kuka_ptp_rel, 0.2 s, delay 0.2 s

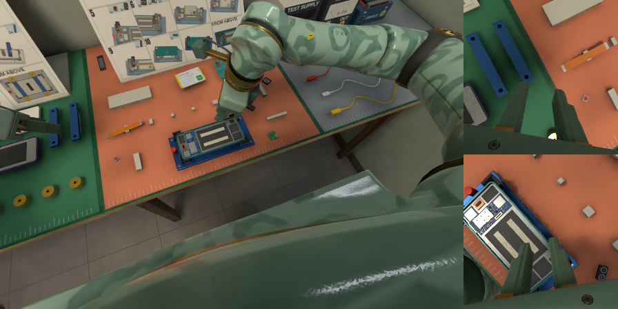R joints 70 43 -70 125 -146 99 -14, 433 -102 79, 18 29 -94, 87 -50 1, 21. L joints 114 66 -115 117 -112 61 -4, 506 263 114, 32 -27 -91, -64 -77 0, 30. Torso joints 271. Base. Camera 150 -21 480, 38 -15 -91, -36 -93 0

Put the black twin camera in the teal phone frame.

R: PTP_REL {A1 -3.03, A2 4.38, A3 2.45, A4 1.30, A5 -1.74, A6 -2.10, A7 5.35}
